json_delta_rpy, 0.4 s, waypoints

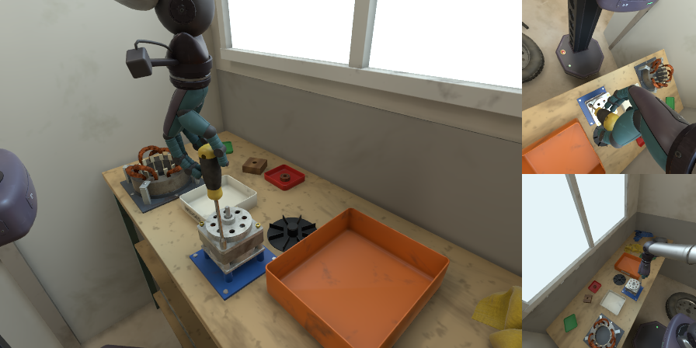R 416 -248 1121, 28 -39 -88, -41 78 -47, 44, tips 15 17 124, 23 76 125, 7 76 125, -10 40 66, -21 39 59. Base. Camera 221 -652 1360, 51 69 -51, 78 -62 -5

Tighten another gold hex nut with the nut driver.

{"arm": {"position": {"x": -0.2, "y": -0.1, "z": -3.4}, "rotation": {"roll": 0.2, "pitch": -0.1, "yaw": 17.6}, "thumb": {"thumb_x": 0.1, "thumb_y": -0.2, "thumb_z": 0.0}, "index": {"index_x": 0.0, "index_y": -0.1, "index_z": 0.0}, "middle": {"middle_x": 0.0, "middle_y": 0.7, "middle_z": 0.0}, "ring": {"ring_x": 0.0, "ring_y": 0.5, "ring_z": -0.2}, "little": {"little_x": 0.2, "little_y": 0.0, "little_z": -0.3}}}
